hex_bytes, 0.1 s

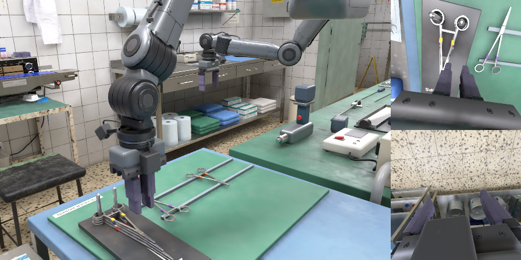R 59 306 1582, 0 100 0, 62 0 79, 94. L -109 338 581, 0 100 -1, 70 0 72, 20. Base. Camera 1278, 0 31 95, 100 1 0

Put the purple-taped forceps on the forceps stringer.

8008008008008008000008E38C48008048047E4C8C800800800
